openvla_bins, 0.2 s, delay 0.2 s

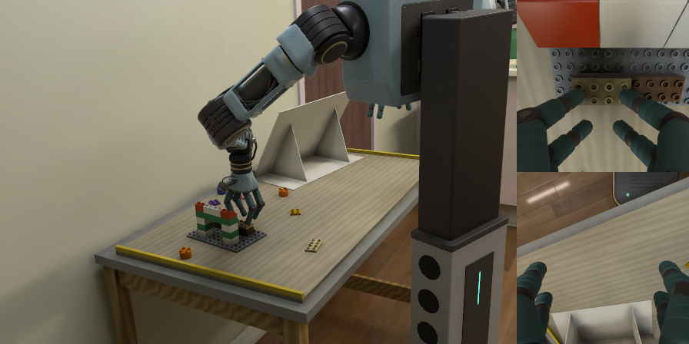R 401 -191 1769, 7 94 32, -80 25 -55, 112, tips 19 -66 131, 19 66 131, -19 66 131, -19 -66 131. L -38 124 1636, 6 95 31, -77 -16 62, 35, tips 19 24 131, 19 -27 131, -19 -19 130, -19 19 130. Base. Camera 1465, -7 -94 -32

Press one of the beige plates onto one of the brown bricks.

128 128 127 128 128 128 255 128 128 128 128 128 128 128 128 128 128 128 128 128 133 130 128 128 128 45 128 127 128 128 129 128 128 130 128 128 127 128 128 128 128
